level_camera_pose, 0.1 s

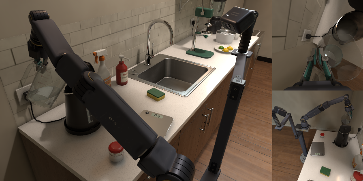R -371 358 775, -29 90 32, 92 36 -18, 7. Camera 684, 0 51 86, 100 -1 0
R407589444471590532592536482007

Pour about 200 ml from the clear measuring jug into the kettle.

R408589444470591530591537481000
